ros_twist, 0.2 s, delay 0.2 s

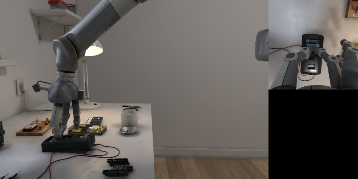R 636 488 57, 11 11 -99, 71 -71 0, 0, tips 0 -12 176, 30 95 176, 0 8 179, -30 95 176. Camera -101 808 313, 74 -66 -15, -66 -75 0

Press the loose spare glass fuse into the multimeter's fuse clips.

twist: {linear: {x: -0.004, y: -0.003, z: -0.015}, angular: {x: 0.00, y: 0.00, z: 0.00}}
gripper: {position: 0.000}
thumb: {thumb_x: 0.000, thumb_y: 0.000, thumb_z: 0.000}
index: {index_x: 0.000, index_y: 0.000, index_z: 0.000}
middle: {middle_x: 0.000, middle_y: 0.000, middle_z: 0.000}
ring: {ring_x: 0.000, ring_y: 0.000, ring_z: 0.000}
